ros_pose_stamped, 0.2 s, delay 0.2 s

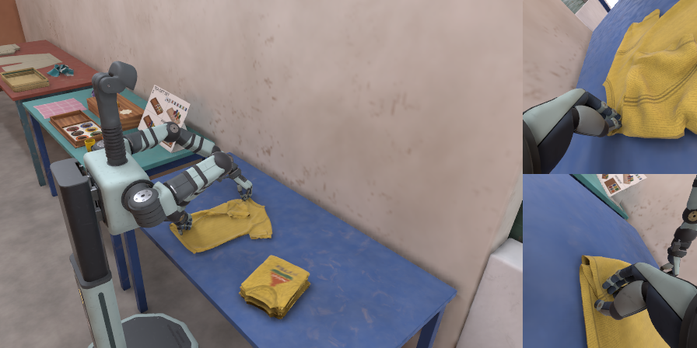R 282 51 15, 0 9 -100, 70 71 7, 21, tips 12 22 104, 17 56 105, 3 56 105, -11 56 103. L 630 111 18, -1 -4 -100, -56 83 -3, 0, tips 12 -34 104, 18 -41 105, 3 -40 105, -10 -38 102. Base. Camera -253 -1327 1151, 48 71 -51, 83 -55 2
right_pose: {position: {x: 0.2825, y: 0.0515, z: 0.0155}, orientation: {x: -0.380, y: -0.924, z: -0.043, w: 0.019}}
right_gripper: {position: 0.0214}
right_thumb: {thumb_x: 0.0121, thumb_y: 0.0219, thumb_z: 0.1040}
right_index: {index_x: 0.0174, index_y: 0.0558, index_z: 0.1055}
right_middle: {middle_x: 0.0034, middle_y: 0.0561, middle_z: 0.1055}
right_ring: {ring_x: -0.0106, ring_y: 0.0563, ring_z: 0.1026}
left_pose: {position: {x: 0.6300, y: 0.1105, z: 0.0180}, orientation: {x: 0.295, y: -0.955, z: 0.018, w: 0.010}}
left_gripper: {position: 0.0000}
left_thumb: {thumb_x: 0.0122, thumb_y: -0.0336, thumb_z: 0.1045}
left_index: {index_x: 0.0184, index_y: -0.0408, index_z: 0.1051}
left_middle: {middle_x: 0.0026, middle_y: -0.0396, middle_z: 0.1055}
left_ring: {ring_x: -0.0105, ring_y: -0.0383, ring_z: 0.1023}
base: {forward: 0.0000, left: 0.0000, turn_left: 0.000}

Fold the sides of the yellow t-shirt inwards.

right_pose: {position: {x: 0.2785, y: 0.0483, z: 0.0154}, orientation: {x: -0.380, y: -0.924, z: -0.043, w: 0.019}}
right_gripper: {position: 0.0044}
right_thumb: {thumb_x: 0.0125, thumb_y: 0.0306, thumb_z: 0.1049}
right_index: {index_x: 0.0174, index_y: 0.0462, index_z: 0.1056}
right_middle: {middle_x: 0.0034, middle_y: 0.0469, middle_z: 0.1057}
right_ring: {ring_x: -0.0106, ring_y: 0.0463, ring_z: 0.1021}
left_pose: {position: {x: 0.6300, y: 0.1107, z: 0.0179}, orientation: {x: 0.295, y: -0.955, z: 0.018, w: 0.010}}
left_thumb: {thumb_x: 0.0192, thumb_y: -0.0733, thumb_z: 0.0776}
left_index: {index_x: 0.0133, index_y: -0.0146, index_z: 0.0893}
left_middle: {middle_x: 0.0053, middle_y: -0.0268, middle_z: 0.0972}
left_ring: {ring_x: -0.0104, ring_y: -0.0381, ring_z: 0.1023}
base: {forward: 0.0002, left: 0.0001, turn_left: 0.000}
